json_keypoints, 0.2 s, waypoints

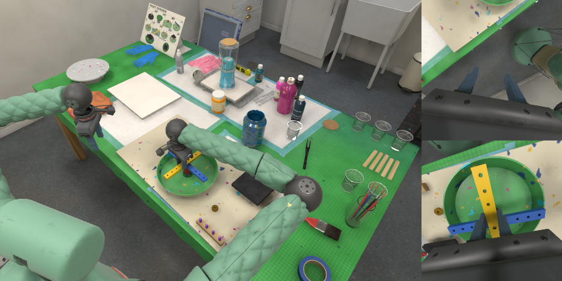R 646 15 134, 0 0 -100, 36 93 0, 23. L 497 280 317, 0 -1 -100, -92 -39 0, 57. Base. Camera 8 -401 1061, 64 28 -72, 40 -92 0
{"right": {"points": [645.8, 15.1, 254.0, 638.1, -5.5, 134.1, 653.8, 34.8, 134.0]}, "left": {"points": [497.3, 281.0, 436.9, 461.9, 265.2, 317.0, 532.9, 295.5, 316.9]}, "base": [0.0, 0.0, 0.000]}

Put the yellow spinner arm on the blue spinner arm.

{"right": {"points": [646.2, 14.6, 248.7, 640.5, -0.8, 128.7, 652.3, 29.2, 128.6]}, "left": {"points": [497.1, 280.9, 436.9, 461.8, 265.3, 317.0, 532.8, 295.6, 316.9]}}
